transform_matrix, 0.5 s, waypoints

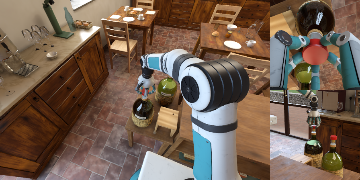R 523 342 399, 0 0 -100, 93 36 0, 47, tips 0 -30 146, 29 -10 146, 18 27 147, -18 27 146, -30 -10 145. Camera 14 217 1040, 60 23 -77, 37 -93 0
matrix: -0.358 0.934 0.001 0.523 0.934 0.358 0.003 0.342 0.003 0.003 -1.000 0.399; gripper: 0.047; thumb: 0.000 -0.030 0.146; index: 0.029 -0.010 0.146; middle: 0.018 0.027 0.147; ring: -0.018 0.027 0.146; little: -0.030 -0.010 0.145

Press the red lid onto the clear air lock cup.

matrix: -0.358 0.932 0.048 0.522 0.933 0.357 0.035 0.341 0.015 0.057 -0.998 0.424; gripper: 0.074; thumb: 0.000 -0.045 0.146; index: 0.043 -0.014 0.146; middle: 0.027 0.037 0.146; ring: -0.027 0.037 0.146; little: -0.044 -0.014 0.146
